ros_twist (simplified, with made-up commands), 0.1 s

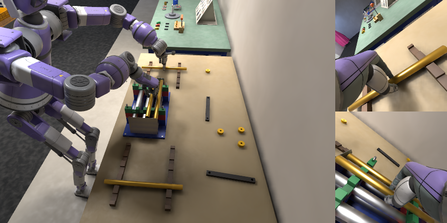R 532 1 119, 1 0 -100, 100 3 1, 6, tips 16 31 124, 16 59 125, 6 46 62, -10 43 56. L 552 418 27, 0 0 -100, 0 -100 0, 6, tips 15 -31 125, 15 -62 126, 6 -43 74, -10 -40 66. Base. Camera 681 -818 784, -6 73 -68, 100 9 0

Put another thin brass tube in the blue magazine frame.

right_twist: {linear: {x: 0.000, y: 0.000, z: 0.000}, angular: {x: 0.00, y: 0.00, z: 0.00}}
right_gripper: {position: 0.000}
right_thumb: {thumb_x: 0.000, thumb_y: 0.000, thumb_z: 0.000}
right_index: {index_x: 0.000, index_y: 0.000, index_z: 0.000}
right_middle: {middle_x: 0.000, middle_y: 0.000, middle_z: 0.000}
right_ring: {ring_x: 0.000, ring_y: 0.000, ring_z: 0.000}
left_twist: {linear: {x: 0.000, y: 0.000, z: 0.000}, angular: {x: 0.00, y: 0.00, z: 0.00}}
left_gripper: {position: 0.000}
left_thumb: {thumb_x: -0.001, thumb_y: -0.054, thumb_z: -0.017}
left_index: {index_x: 0.010, index_y: 0.056, index_z: -0.017}
left_middle: {middle_x: 0.001, middle_y: -0.009, middle_z: -0.012}
left_ring: {ring_x: 0.000, ring_y: 0.000, ring_z: 0.000}
cmd_vel: {linear: {x: 0.000, y: 0.000}, angular: {z: 0.00}}
